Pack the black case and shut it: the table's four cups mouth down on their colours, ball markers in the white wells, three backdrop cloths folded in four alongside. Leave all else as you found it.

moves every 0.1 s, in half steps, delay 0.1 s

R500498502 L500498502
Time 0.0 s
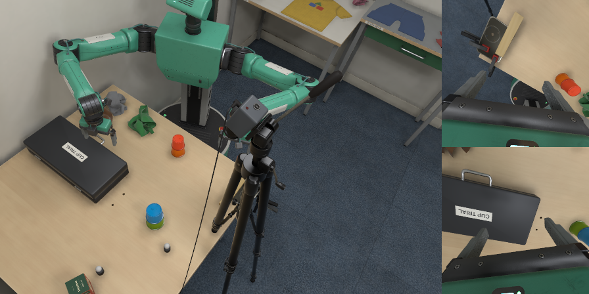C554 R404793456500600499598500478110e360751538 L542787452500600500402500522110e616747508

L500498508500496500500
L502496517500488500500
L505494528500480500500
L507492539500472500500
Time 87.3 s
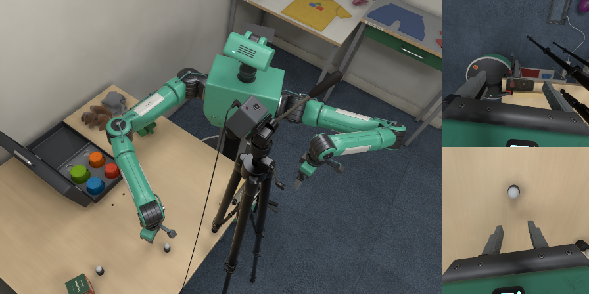C554 R469833369500600500459500409048e429774453 L611783419500600500436500423110e695748455

R553520470500528500500
R545516476500524500500
R535512482498518500500
R516506492498510501500
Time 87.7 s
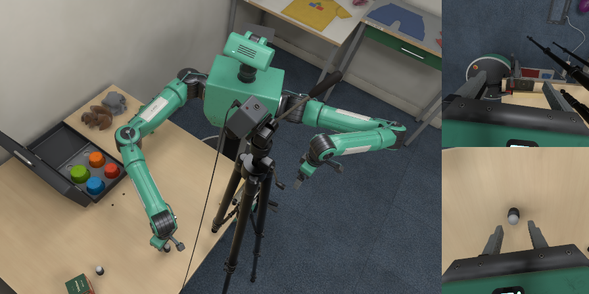C554 R479837364500600500444501417048e437777447 L611783419500600500436500423110e695748455

hold
hold
R500498502
hold
hold
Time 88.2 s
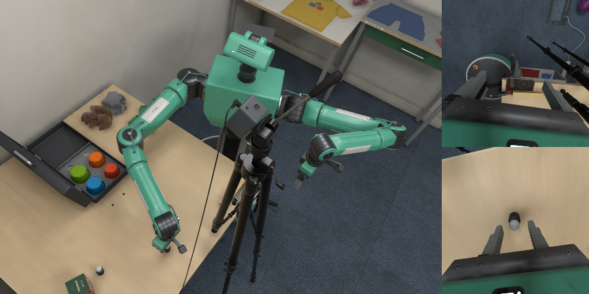C554 R480837363500600500443500418048e438777447 L611783419500600500436500423110e695748455

R498498501
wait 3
R499508504
R499516506500500498497
R497526505
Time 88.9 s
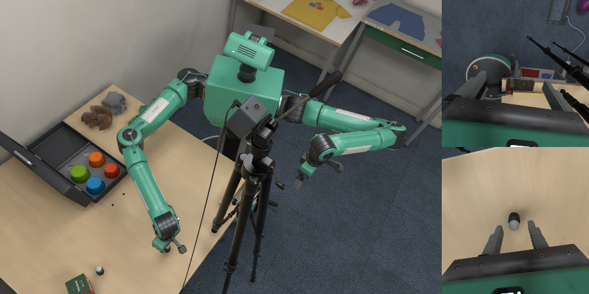C554 R480839363500600500443500418047e438778447 L611783419500600500436500423110e695748455

R497530505
R499534506
R499532506500500500497
R499526506
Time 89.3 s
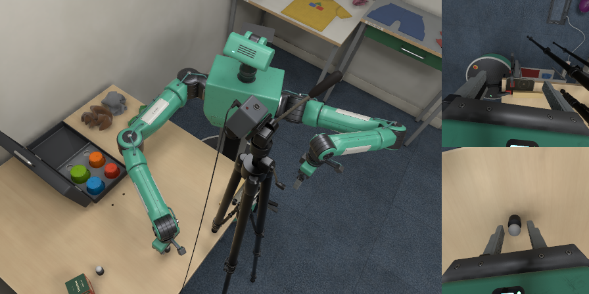C554 R480845364500600500443500418042e438781447 L611783419500600500436500423110e695748455

R499520506
R499510504
hold
hold
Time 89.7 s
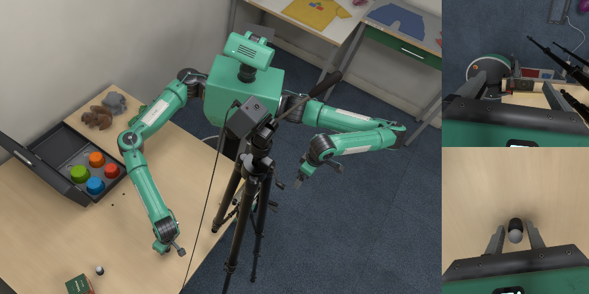C554 R479849365500600501443501418042e438783447 L611783419500600500436500423110e695748455

R498498501498500500496
hold
R500498502500500500496
hold
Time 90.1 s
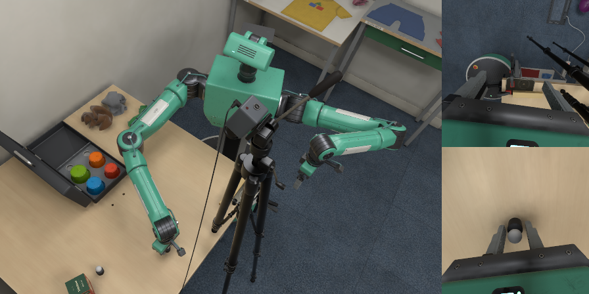C554 R479849365500600500443500418034e437783447 L611783419500600500436500423110e695748455

R500498502500500500496
hold
R497498503500500500496
hold
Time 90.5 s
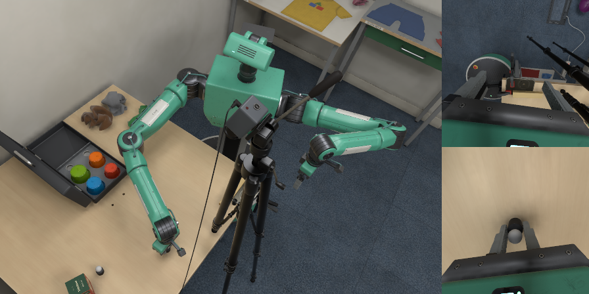C554 R479849365500600500443500418027e437783447 L611783419500600500436500423110e695748455

R500498502500500500496
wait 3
R497484503
R495468505
R492450506498500500500
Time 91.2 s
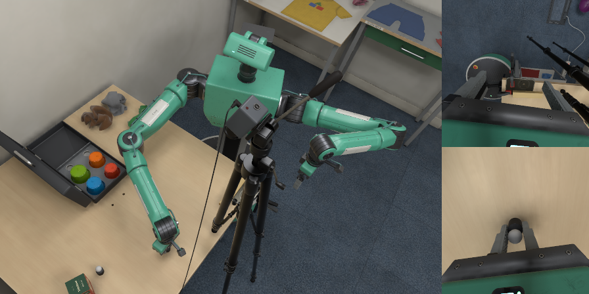C554 R479847365500600500443500418027e437781448 L611783419500600500436500423110e695748455

R487442511
R477444519
R464452528
R448468545
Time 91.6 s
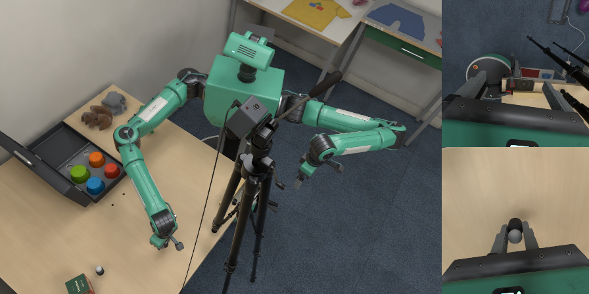C554 R476836367500600499443500418027e431776451 L611783419500600500436500423110e695748455

R433478555
R425486562
R422488563e440488559
R422488563
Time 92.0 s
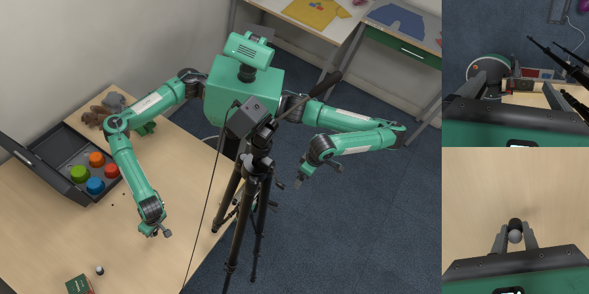C554 R462832378500600499443499418027e417774464 L611783419500600500436500423110e695749455

R422486563
R424486563
R424486563
R425486562
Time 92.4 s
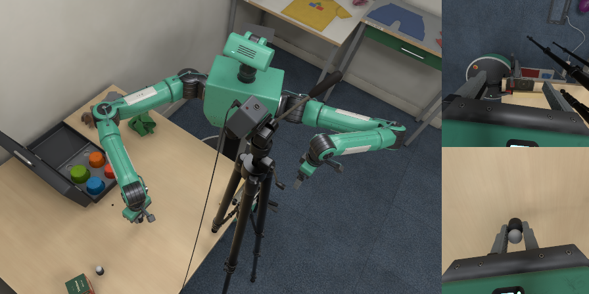C554 R446830391500600499443500418027e406773478 L611782419500600500436500423110e695749455

R425486562
R425486562
R425486562
R424486563
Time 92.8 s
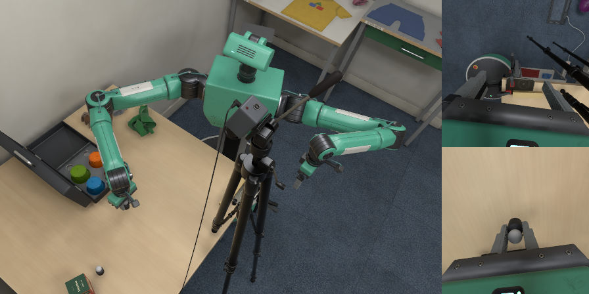C554 R430827404500600499443500418027e398773494 L611783419500600500436500423110e695749455

R425486562
R423488559e479496567
R422492557e482496562
R421496559e486500565
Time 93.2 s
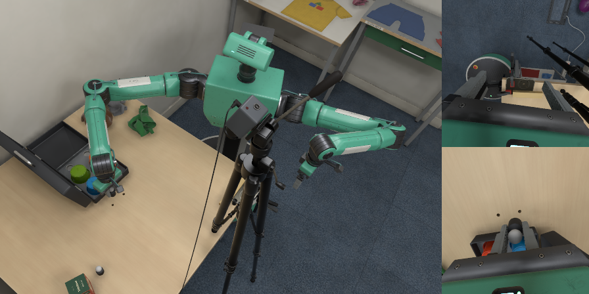C554 R414825416500600499443500418027e393772510 L611782419500600500436500423110e695748455

R422500557e489500561
R420498556e491502560
R420496554
R420498556
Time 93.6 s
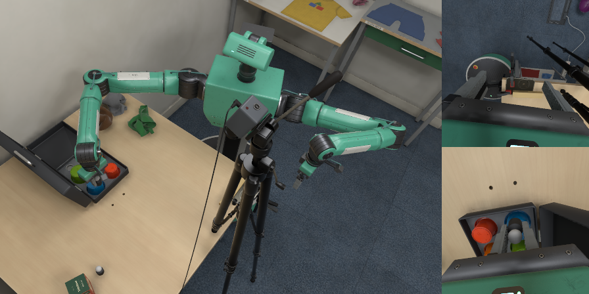C554 R397825428500600499443500418027e391773523 L611783419500600500436500423110e695749455

R420498556
R422498557
R420498556
R420498556
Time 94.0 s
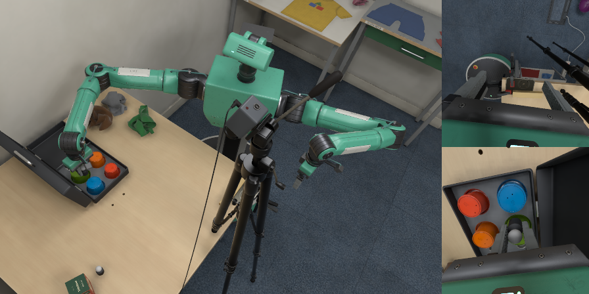C554 R380825439501600499443500418027e390774534 L611782419500600500436500423110e695749455

R422500555
R425502553
R430506548
R452516533
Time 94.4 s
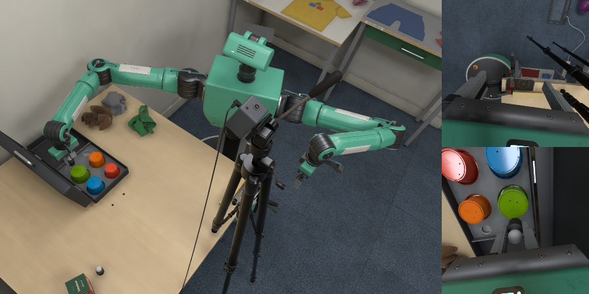C554 R364826451501600499443500418027e391775541 L611782419500600500436500423110e695749455

R474526520
R492536508
R499540504
R501544502
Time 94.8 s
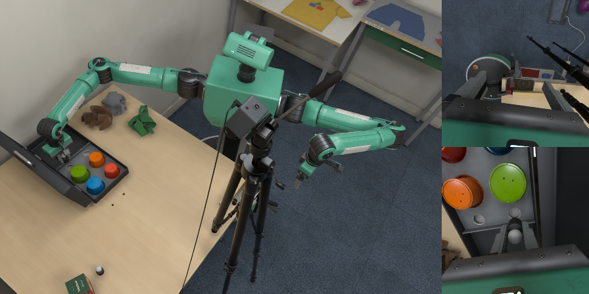C554 R358832454500600500443500418027e391775542 L611782419500600500436500423110e695749455

R502540500
R502534500
R502526500
R501514502
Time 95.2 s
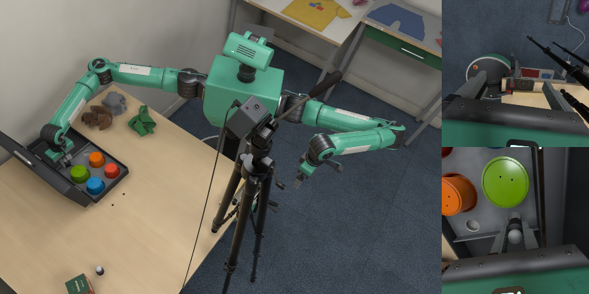C554 R358841454500600500443500418027e391776541 L611782419500600500436500423110e695749455

hold
hold
hold
R502496500
hold
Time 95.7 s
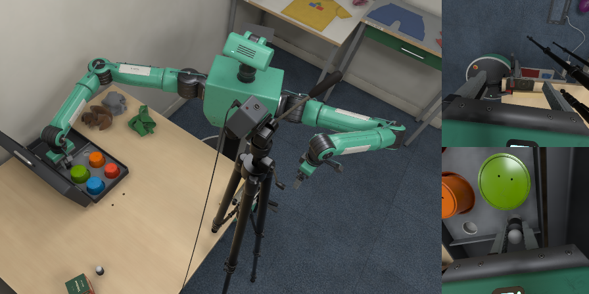C554 R358842454500600500443500418027e391776541 L611782419500600500436500423110e695749455

R504494499
hold
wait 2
R501500502
R503504503
